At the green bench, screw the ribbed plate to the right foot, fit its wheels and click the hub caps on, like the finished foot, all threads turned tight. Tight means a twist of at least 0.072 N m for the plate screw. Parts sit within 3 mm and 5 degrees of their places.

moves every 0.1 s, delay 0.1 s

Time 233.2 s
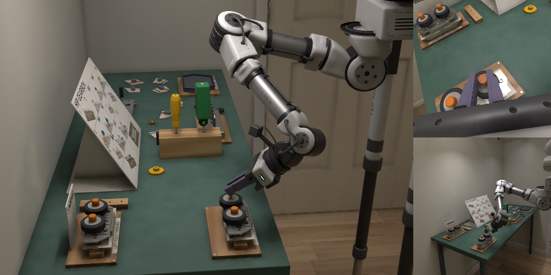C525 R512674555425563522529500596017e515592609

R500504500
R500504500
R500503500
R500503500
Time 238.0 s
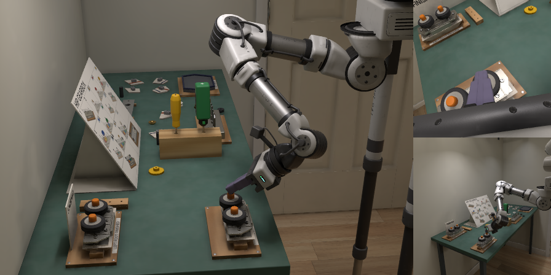C525 R512674554424561523529500596000e515593608

R500499501500500498540
R500493501500500498540
R500483501500500499540
R500472500500500500540
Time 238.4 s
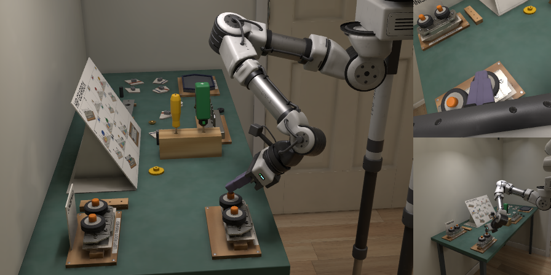C525 R512672555425563523529500596000e515593609

R500467500500500500540
R499466500500500500540
R500471500500500500540
R500478500500500500540e506484506
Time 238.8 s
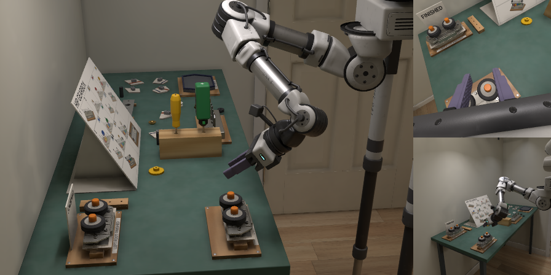C525 R512659555425563522529500596045e517585614

R500486500500500500528
hold
hold
hold
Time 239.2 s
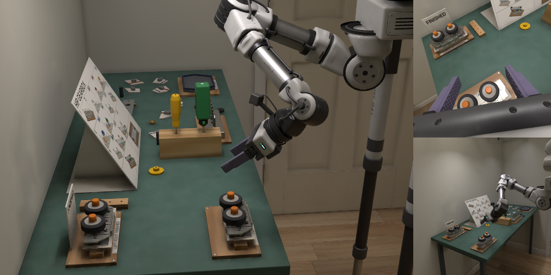C525 R512654555426563522529500596080e519581616

R500500500
hold
hold
hold
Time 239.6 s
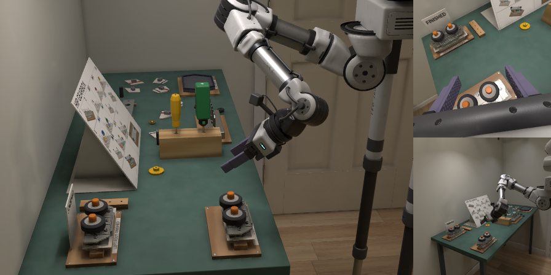C525 R512654555426563522529500596080e519581616

hold
hold
hold
hold
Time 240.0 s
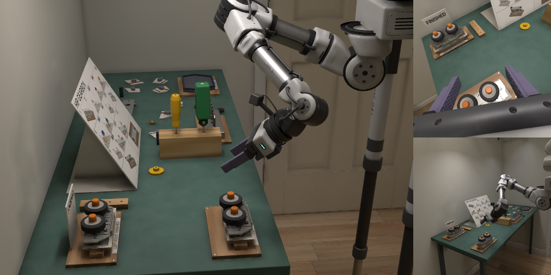C525 R512654555426563522529500596080e519581616

done
